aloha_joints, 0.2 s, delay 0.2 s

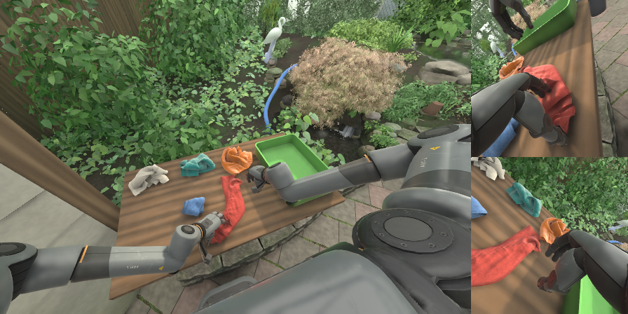R joints 50 84 -98 125 5 -41 97, 469 -239 133, -1 0 -100, 100 9 -1, 45, tips 16 16 124, 26 77 125, 6 78 125, -15 78 121. L joints 53 42 -112 106 -12 -34 86, 368 -20 24, 3 -2 -100, -60 80 -3, 88, tips 17 6 124, 28 -99 125, 6 -99 125, -17 -99 121. Torso joints 772. Base. Camera 125 -26 746, 64 -23 -73, -33 -94 0
[0.924, 0.741, -1.954, 1.851, -0.211, -0.599, 1.495, 0.92, 0.017, 0.006, 0.124, 0.028, -0.099, 0.125, 0.006, -0.099, 0.125, -0.017, -0.099, 0.121, 0.870, 1.461, -1.707, 2.181, 0.087, -0.721, 1.691, 0.47, 0.016, 0.016, 0.124, 0.026, 0.077, 0.125, 0.006, 0.078, 0.125, -0.015, 0.078, 0.121, 0.772, 0.000, 0.000, 0.000]

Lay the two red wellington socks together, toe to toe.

[0.910, 0.733, -1.948, 1.830, -0.221, -0.591, 1.497, 0.92, 0.017, 0.006, 0.124, 0.029, -0.099, 0.125, 0.006, -0.099, 0.125, -0.018, -0.099, 0.121, 0.870, 1.461, -1.707, 2.180, 0.087, -0.721, 1.691, 0.47, 0.017, 0.017, 0.124, 0.026, 0.077, 0.125, 0.006, 0.078, 0.125, -0.015, 0.077, 0.121, 0.772, 0.000, 0.000, 0.000]
